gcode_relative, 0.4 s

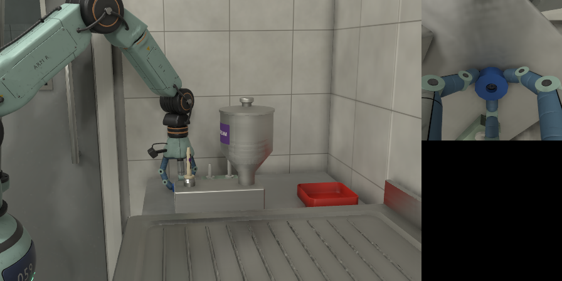R 359 396 15, 0 0 -100, -20 98 0, 37, tips 0 -27 145, 22 13 146, -23 14 145. Base. Camera 459 -824 412, 0 98 -21, 100 0 -1

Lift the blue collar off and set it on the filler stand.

G91 G1 X0.0 Y0.0 Z0.0 A0.0 B0.0 C0.0 S41.5
M100 (thumb) 0.0 -19.3 6.2
M100 (index) 24.8 13.4 11.0
M100 (middle) -21.8 12.9 9.9
